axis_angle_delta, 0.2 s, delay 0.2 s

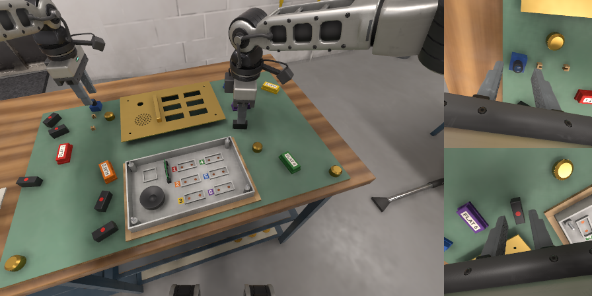R 514 -51 64, 0 0 -100, -100 6 0, 32. L 590 380 64, 0 0 -100, -99 -15 0, 42. Base. Head 0 53. Camera 114 0 450, 60 0 -80, 0 -100 0

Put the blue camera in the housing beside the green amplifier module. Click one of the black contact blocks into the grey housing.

right position: 0.0 0.1 -1.8
left position: 0.1 0.1 -2.0; rotation: 0.22 -0.23 -0.95 0.1
base: 0.0 0.0 0.0
